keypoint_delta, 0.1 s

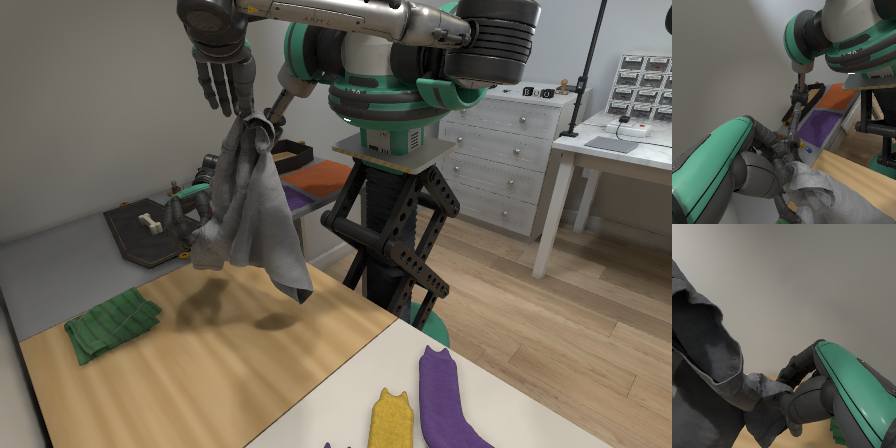R -285 377 622, 31 58 -75, -69 -41 -59, 0, tips 16 43 122, 20 57 125, 4 58 124, -13 53 122, -27 56 110. L -142 134 587, -7 95 30, 21 31 -93, 0, tips 16 -44 122, 21 -57 126, 4 -54 124, -12 -51 122, -28 -53 109. Base. Camera 1330, -2 50 87, 100 5 0

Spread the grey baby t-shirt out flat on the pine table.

R491471495491516511494514509t501508497i500492497m500498499r500500500l500501500 L516505499497499502494498501t501489496i499511496m499501499r500500500l500500500 B500500500
